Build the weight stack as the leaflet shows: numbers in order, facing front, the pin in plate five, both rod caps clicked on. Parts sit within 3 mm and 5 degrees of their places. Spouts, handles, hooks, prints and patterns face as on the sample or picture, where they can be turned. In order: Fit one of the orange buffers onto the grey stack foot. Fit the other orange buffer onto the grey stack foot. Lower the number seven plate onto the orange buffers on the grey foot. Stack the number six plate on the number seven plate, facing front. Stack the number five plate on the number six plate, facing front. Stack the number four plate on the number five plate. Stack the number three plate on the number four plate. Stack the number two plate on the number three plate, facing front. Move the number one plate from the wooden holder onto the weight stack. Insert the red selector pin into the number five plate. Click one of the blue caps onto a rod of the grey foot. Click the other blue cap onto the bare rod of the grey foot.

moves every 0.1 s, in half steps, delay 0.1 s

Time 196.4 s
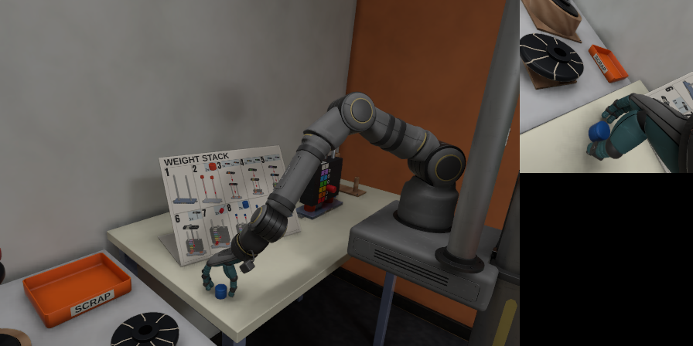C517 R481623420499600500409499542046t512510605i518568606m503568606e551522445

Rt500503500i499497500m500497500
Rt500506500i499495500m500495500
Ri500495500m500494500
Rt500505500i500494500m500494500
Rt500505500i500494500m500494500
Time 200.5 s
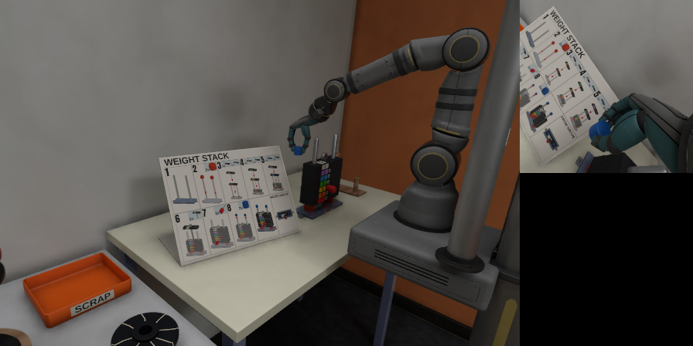C517 R533556512499600500425500566020t512521604i518554606m503554605e613484452

R560468613501504498500
R560470613
R560472609502504501500
R556478600
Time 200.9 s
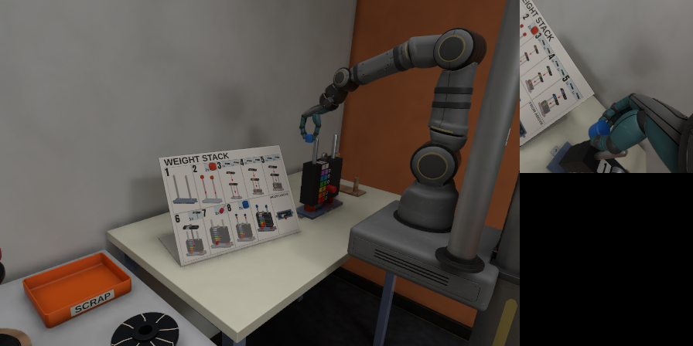C517 R544550532500600500426500567020t513521605i518554606m504553605e612484456

R543488577
R528498553501502498500
R514504530
hold
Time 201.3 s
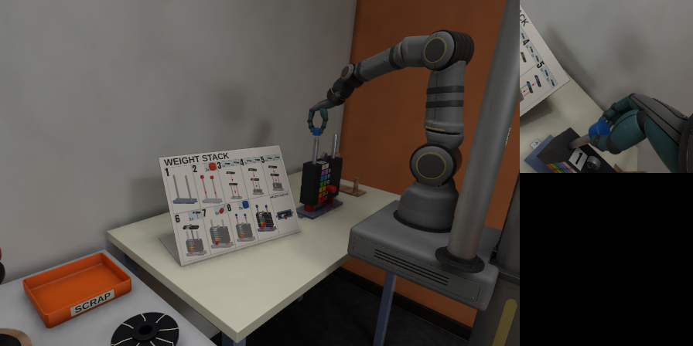C517 R551547545500600500427500568020t513521605i518554606m504553605e607485461

hold
R500502500
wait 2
Rt500514496m500497499
hold
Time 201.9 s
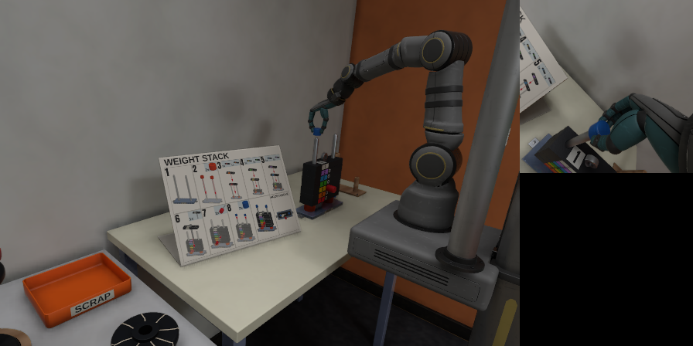C517 R552548546500600500427500568020t513521605i518554606m504553605e606485461

R498504499
hold
hold
hold
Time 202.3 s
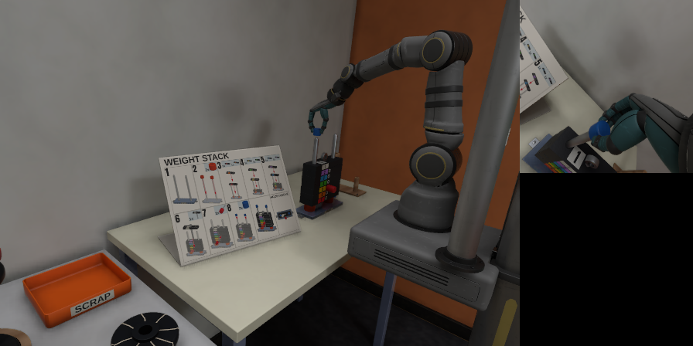C517 R551548546500600500427500568020t512521604i518554606m504553605e607485461

R501504503
R501508503499500502500
R502512505
R502514505500500504500
R500516504
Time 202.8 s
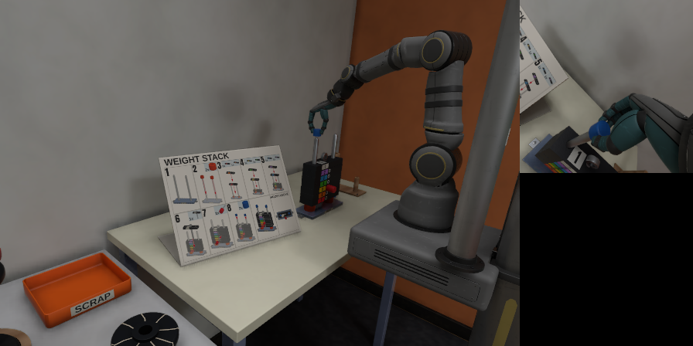C517 R552549546499600500427499568020t512521604i518554606m504553605e606485462

R501516503t503513497
R500518500
R500516500
R499516502
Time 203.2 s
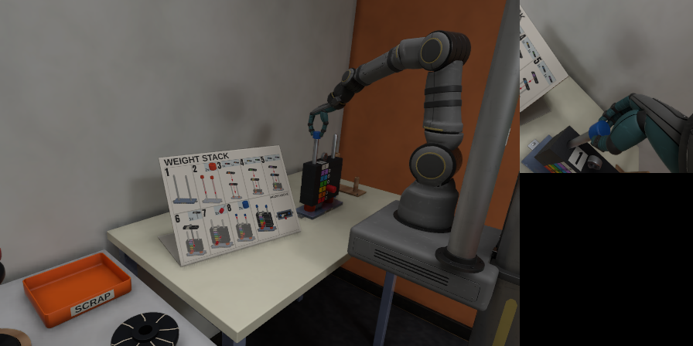C517 R552551546498600500427498568020t513521604i518554606m504553605e606485462

R499516502
R499518502
R500516500
R500512500
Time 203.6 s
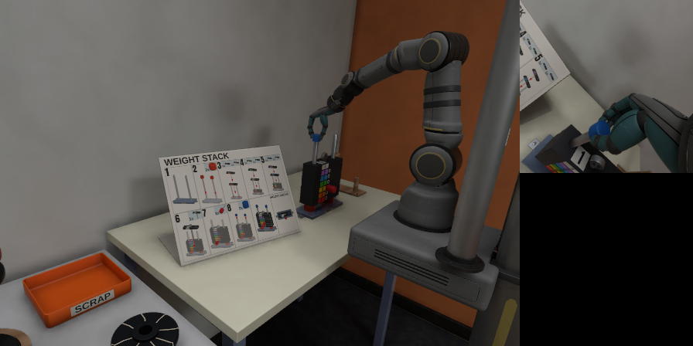C517 R552554546498600500427498568020t513521604i518554606m504553605e605485463

hold
hold
R499506502t502522493i499484494m500494498
R499512502t503534486i499476489m500490496
R499516502t504539481i498473486m501488495
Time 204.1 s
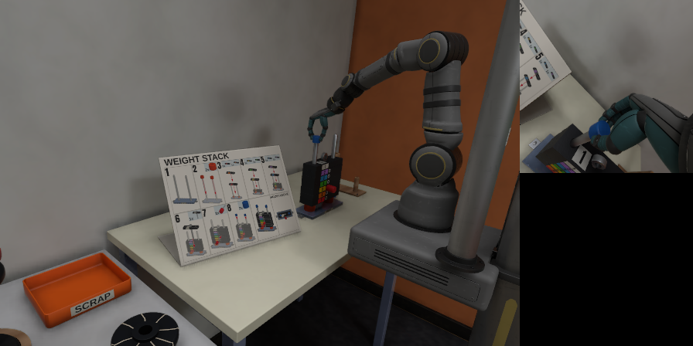C517 R552555546497600500427498568019t513521604i518553606m503553605e605485463

R499520502498500499500t505539481i499473486
R499524502
R499528502
R500532500i498474487m500487494
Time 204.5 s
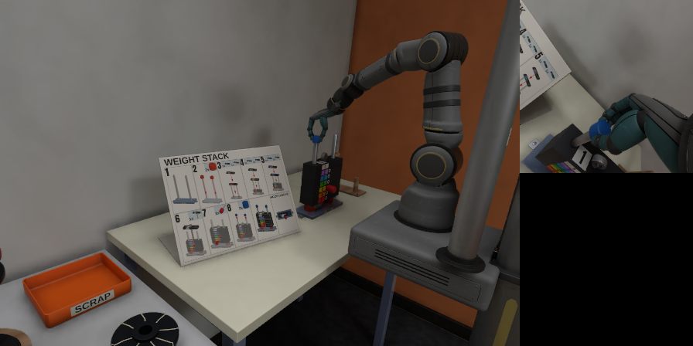C517 R552555546497600500427498569018t512522604i518552605m504552605e605485463

hold
hold
R498504504498500499500
hold
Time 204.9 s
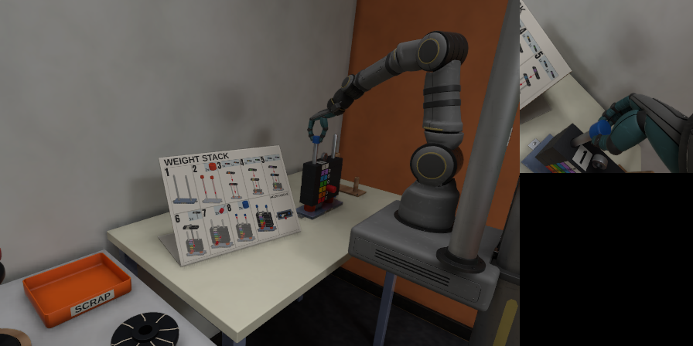C517 R552555546497600501427497569018t512522604i518552605m504552605e604485463

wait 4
R499504502
R499502502
hold
R499502502
hold
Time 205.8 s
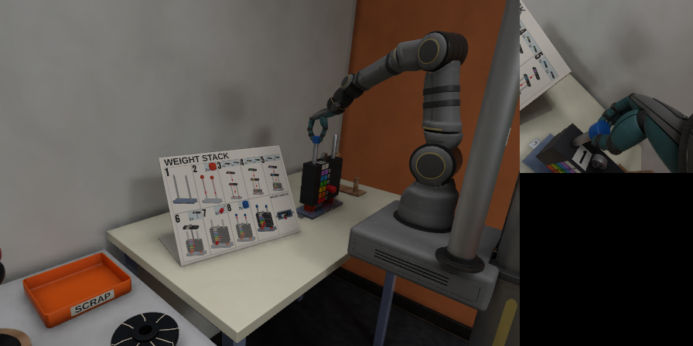C517 R552555546497600500427498569018t512521604i519552605m504552605e605485463

hold
Rt502522493i499486495m500493497
R499504502t500501500i500499500m500499500
R499506502t500499500i500501500m500501500
R499504502t500499500i500502500m500502500
R501490503t500499500i500502500m500502500
R507472508498498499500t500498500i500502500m500503500
R524456527500496500500t500494500i499508500m500509500
